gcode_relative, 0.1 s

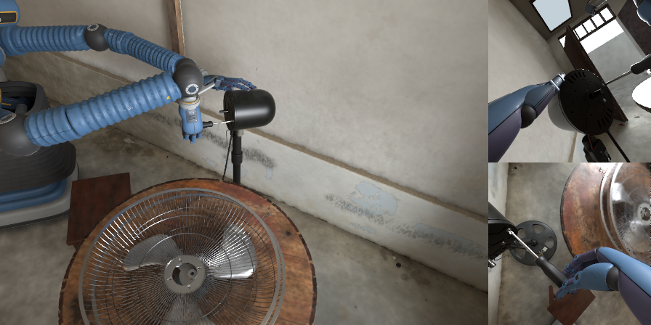R 882 -585 850, -6 67 -74, 2 -74 -68, 20, tips 12 27 144, 24 63 143, 6 63 144, -10 47 136. L 1052 -464 804, 36 -64 -68, -61 38 -69, 22, tips 59 -121 83, 24 -157 116, -19 -160 122, -26 -149 121. Camera 765 -1476 1616, 23 65 -73, 96 -29 5

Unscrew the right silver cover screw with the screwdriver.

T1 G91 G1 X0.0 Y0.0 Z0.0 A0.0 B0.0 C0.0 S5.4
T2 G91 G1 X0.1 Y0.5 Z0.2 A0.0 B0.0 C0.0 S6.9
